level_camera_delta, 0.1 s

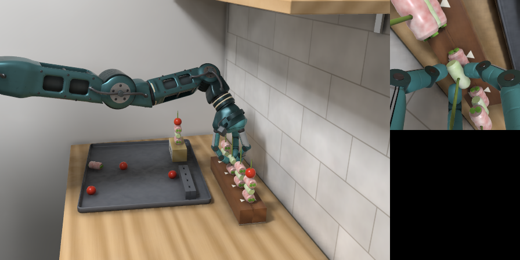R 118 490 1101, 15 99 2, -68 8 73, 23, tips 0 -19 151, 18 11 152, -16 9 151. Base. Camera 587, 0 35 94, 100 -1 0

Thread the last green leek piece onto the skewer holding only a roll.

R501508501500500500485t500501500i498498499m502499499 B500500500
